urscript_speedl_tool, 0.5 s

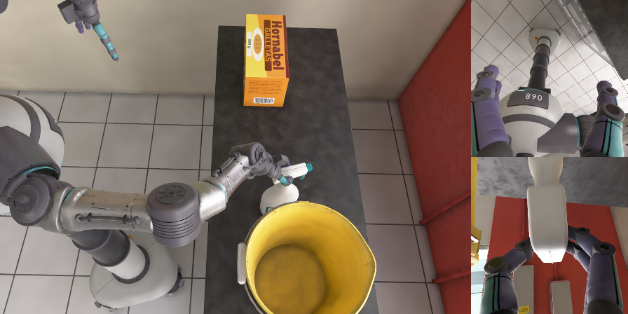R 146 821 376, 62 77 16, -25 0 97, 18, tips 0 -14 95, 8 15 96, -8 15 96. L -244 513 501, 0 100 0, 70 0 -72, 83, tips 0 50 96, 8 -49 97, -8 -49 97. Camera 1077, 2 89 45, 100 -2 0

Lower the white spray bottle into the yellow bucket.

speedl(in_tool([-0.028, 0.000, -0.036, 0.00, 0.00, 0.00]), a=5) # right
rq_move(246) # right
set_thumb([0.000, 0.000, 0.000]) # right
set_index([0.000, 0.000, 0.000]) # right
set_middle([0.000, 0.000, 0.000]) # right
speedl(in_tool([0.001, 0.000, 0.000, 0.00, 0.00, 0.00]), a=5) # left
rq_move(0) # left
set_thumb([0.000, 0.000, 0.000]) # left
set_index([0.000, 0.000, 0.000]) # left
set_middle([0.000, 0.000, 0.000]) # left
